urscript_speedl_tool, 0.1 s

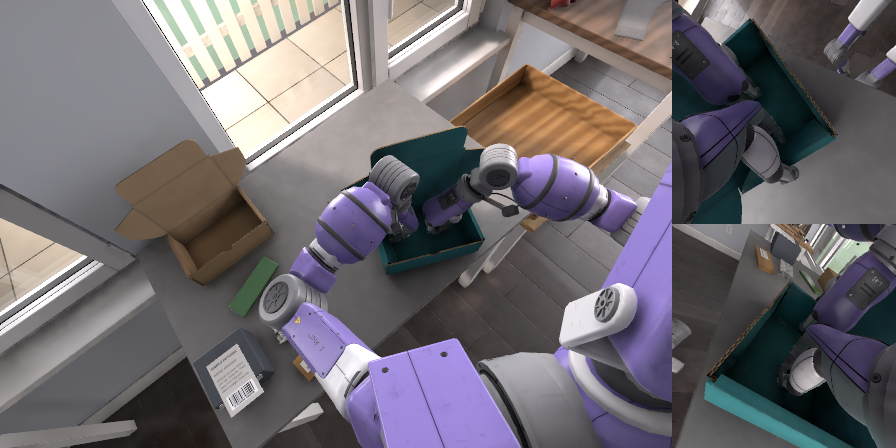R 144 779 354, 5 100 1, -98 5 -21, 0, tips 15 43 122, 17 52 123, 7 45 63, -10 43 56. L 8 747 324, -56 82 -12, -80 -58 -18, 27, tips 15 -17 125, 15 -74 125, 6 -43 74, -10 -41 66. Base. Camera 795, -13 89 44, 99 14 0

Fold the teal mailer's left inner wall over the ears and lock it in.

speedl(in_tool([0.000, 0.000, 0.000, 0.00, 0.00, 0.00]), a=5) # right
rq_move(255) # right
set_thumb([0.000, 0.000, 0.000]) # right
set_index([0.000, 0.000, 0.000]) # right
set_middle([0.000, 0.000, 0.000]) # right
set_ring([0.000, 0.000, 0.000]) # right
speedl(in_tool([-0.003, 0.001, -0.007, 0.11, -0.02, 0.07]), a=5) # left
rq_move(255) # left
set_thumb([0.010, -0.132, -0.051]) # left
set_index([0.020, 0.131, -0.050]) # left
set_middle([0.000, 0.000, -0.010]) # left
set_ring([0.000, 0.000, -0.020]) # left
set_base([0.000, 0.000, 0.00])
